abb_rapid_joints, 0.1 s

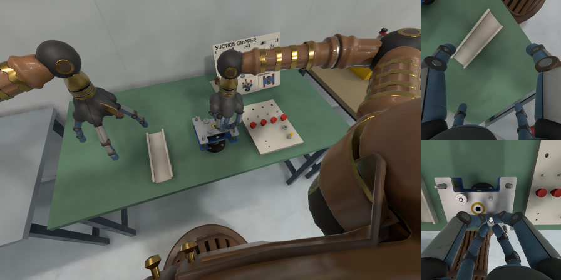R joints 61 92 -100 129 85 -82 -153, 531 -251 174, 0 0 -100, -75 -66 0, 17, tips 0 -18 179, 19 0 179, 0 18 178, -18 0 179. L joints 48 89 -88 118 -90 92 -113, 593 167 245, 0 0 -100, -100 6 0, 195, tips 0 110 179, 110 0 179, 0 -110 179, -109 0 179. Torso joints 360. Camera 103 -26 772, 52 -20 -83, -35 -94 0
T_ROB_R: MoveAbsJ [61.0,91.6,-99.6,128.6,84.8,-81.5,-153.5], vmax, fine, tool0;
T_ROB_R: g_MoveTo 17.1;
T_ROB_R: Set_thumb [0.0,-18.3,178.7];
T_ROB_R: Set_index [18.8,0.0,178.9];
T_ROB_R: Set_middle [-0.4,18.4,178.5];
T_ROB_R: Set_ring [-18.4,-0.3,179.0];
T_ROB_L: MoveAbsJ [47.6,89.1,-87.6,118.3,-89.9,92.4,-112.5], vmax, fine, tool0;
T_ROB_L: g_MoveTo 195.4;
T_ROB_L: Set_thumb [0.0,109.8,178.5];
T_ROB_L: Set_index [110.0,-0.1,178.8];
T_ROB_L: Set_middle [0.0,-110.2,178.6];
T_ROB_L: Set_ring [-109.4,-0.1,179.4];
Set_torso [359.6];

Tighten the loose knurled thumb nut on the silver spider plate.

T_ROB_R: MoveAbsJ [61.0,90.5,-99.7,128.3,84.0,-82.1,-141.7], vmax, fine, tool0;
T_ROB_R: g_MoveTo 16.9;
T_ROB_R: Set_thumb [0.0,-17.9,179.5];
T_ROB_R: Set_index [18.9,0.0,178.8];
T_ROB_R: Set_middle [-0.5,18.5,178.5];
T_ROB_R: Set_ring [-18.8,-0.3,179.2];
T_ROB_L: MoveAbsJ [47.6,89.1,-87.7,118.3,-89.9,92.4,-112.6], vmax, fine, tool0;
T_ROB_L: Set_thumb [0.0,109.1,178.7];
T_ROB_L: Set_index [109.0,-0.3,178.7];
T_ROB_L: Set_middle [0.0,-109.6,178.7];
T_ROB_L: Set_ring [-109.2,-0.3,179.5];
